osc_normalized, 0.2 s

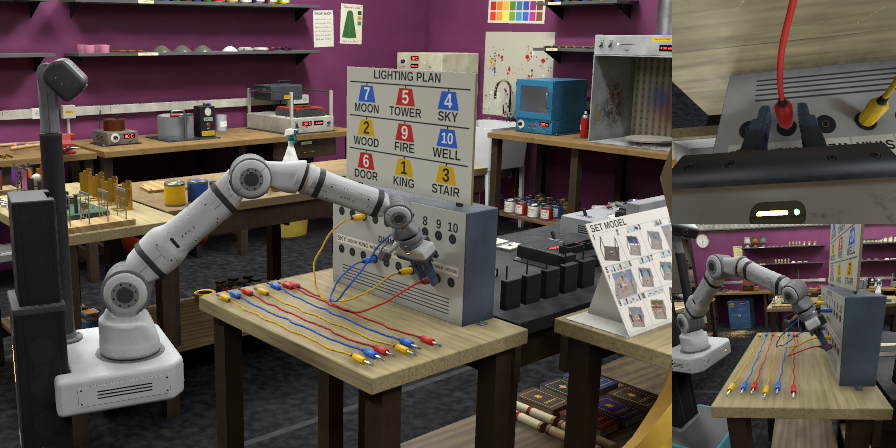R 802 -159 965, 48 11 -87, -23 97 0, 30. Base. Camera -300 -2013 1587, 40 89 -22, 91 -41 0

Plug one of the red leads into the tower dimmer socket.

[0.000, 0.000, 0.000, 0.000, 0.000, 0.000, 0.99, 0.000, 0.000, 0.000]
